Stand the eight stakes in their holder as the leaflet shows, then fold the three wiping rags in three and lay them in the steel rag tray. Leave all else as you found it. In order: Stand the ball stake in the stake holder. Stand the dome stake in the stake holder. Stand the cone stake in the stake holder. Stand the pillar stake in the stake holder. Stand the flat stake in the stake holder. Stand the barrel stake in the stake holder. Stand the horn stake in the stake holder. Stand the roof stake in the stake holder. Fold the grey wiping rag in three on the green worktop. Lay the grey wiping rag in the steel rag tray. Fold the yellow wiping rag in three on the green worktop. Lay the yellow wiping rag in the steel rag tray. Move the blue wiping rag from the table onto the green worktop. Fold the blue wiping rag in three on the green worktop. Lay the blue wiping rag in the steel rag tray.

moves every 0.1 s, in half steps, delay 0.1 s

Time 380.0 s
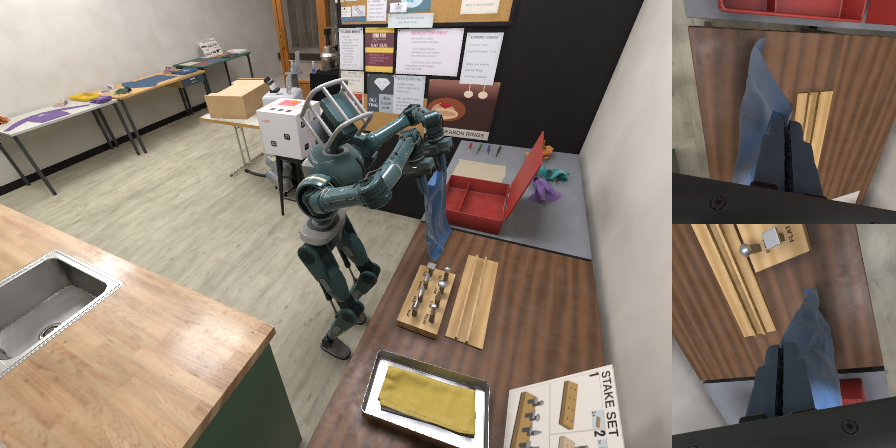C537 R572665509530593480423536552002e519627455 L600664551531593480575463445003e582634635

R468476494500498500500e467472492 L465478498500496500500
R465480492500498500500e463470491 L462480497500496500500
R463482491500496500500e464480488 L459480493
R460482489 L457480492500498500500
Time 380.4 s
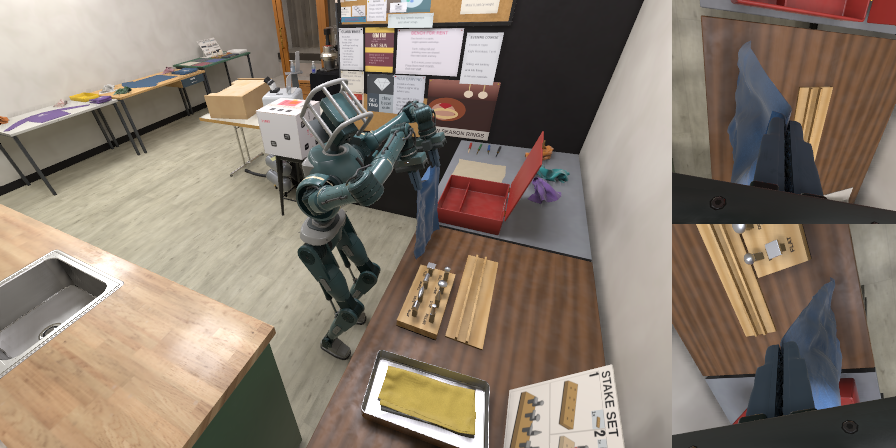C537 R564658507532593480422538550002e510621452 L591658550532593480578463449003e580629632

R458482490500498502500 L457482492500496502500
R458484490 L457484492
R458486488e462488487 L458488490500498502500e490476486
R460488487500498502500e454480489 L460490489
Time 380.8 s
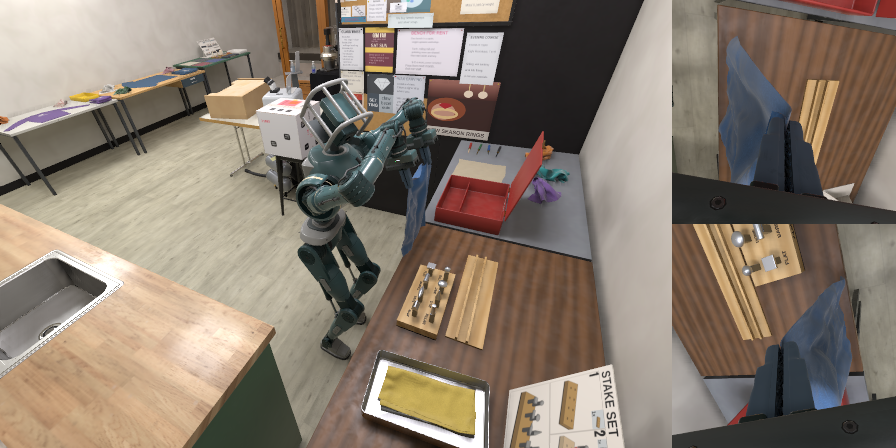C537 R556655505532593481421537549002e506620449 L583655548531593481579463451003e579625630

R460490489e460488487 L460490489
R465494490500500502500e470498487 L463492491500498502500
R467496490500500502500 L467496492
R469496489 L469496491
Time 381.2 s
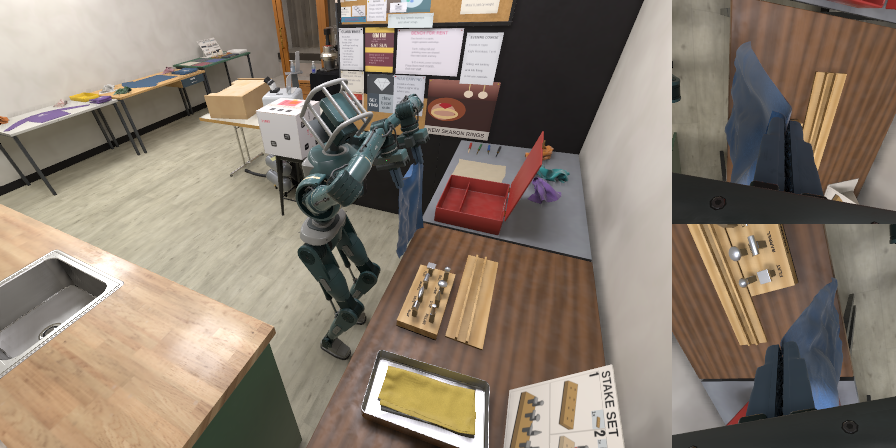C537 R547653502531593481420536548002e497618446 L574652546531593481580464451003e577621626

R471496491500500502500 L471496491500500502500
R475496492 L473498492
R478498493500500502500 L478498495500500502500
R483500496 L483500496
